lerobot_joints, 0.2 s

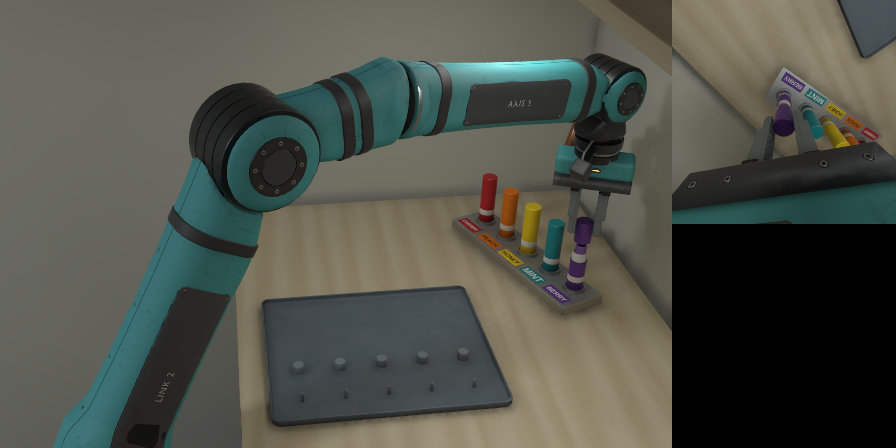R joints -37 24 75 0 81 -43, 725 507 136, 0 0 -100, -98 17 0, 26. Camera 486 -692 823, -10 86 -51, 99 12 0
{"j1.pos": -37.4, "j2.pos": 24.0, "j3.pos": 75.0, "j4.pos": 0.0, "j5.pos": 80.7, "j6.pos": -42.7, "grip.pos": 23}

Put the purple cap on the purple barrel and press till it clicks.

{"j1.pos": -37.3, "j2.pos": 24.0, "j3.pos": 75.9, "j4.pos": 0.0, "j5.pos": 79.7, "j6.pos": -42.7, "grip.pos": 1}
